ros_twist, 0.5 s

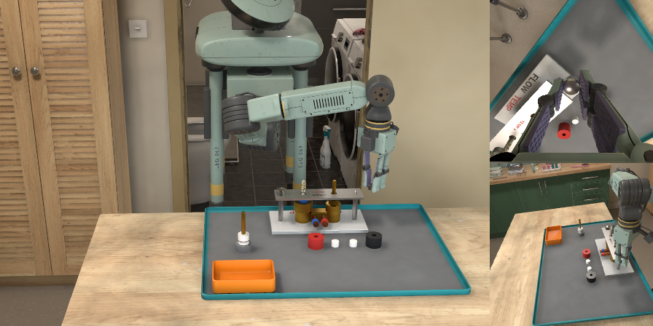R 623 274 124, 0 -1 -100, 73 69 0, 22. Base. Camera 2307 -104 879, -92 2 -38, 3 100 0

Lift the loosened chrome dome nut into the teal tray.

twist: {linear: {x: 0.001, y: 0.050, z: -0.108}, angular: {x: 0.01, y: 0.00, z: -1.77}}
gripper: {position: 0.000}
cmd_vel: {linear: {x: 0.000, y: 0.000}, angular: {z: 0.000}}
